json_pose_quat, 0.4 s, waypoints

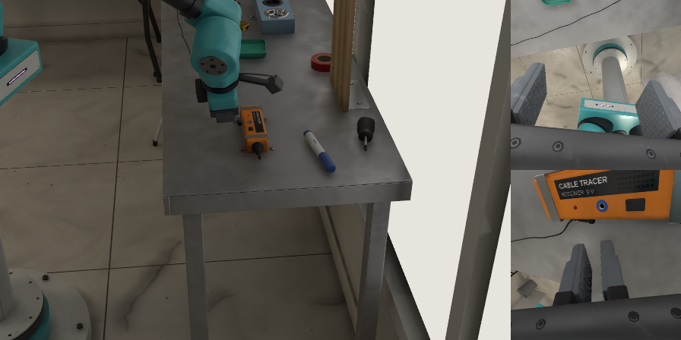R 705 -22 54, -7 43 -90, 34 -84 -42, 14. L 557 242 326, 0 0 -100, 0 -100 0, 94. Camera 1136 -1295 801, -23 80 -55, 96 28 0
{"right": {"position": [0.705, -0.022, 0.054], "rotation": [0.221, -0.959, -0.175, -0.006], "gripper": 0.014}, "left": {"position": [0.557, 0.242, 0.326], "rotation": [0.000, 1.000, 0.000, 0.000], "gripper": 0.094}}

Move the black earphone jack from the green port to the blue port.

{"right": {"position": [0.710, -0.006, 0.025], "rotation": [0.221, -0.959, -0.174, -0.007]}}
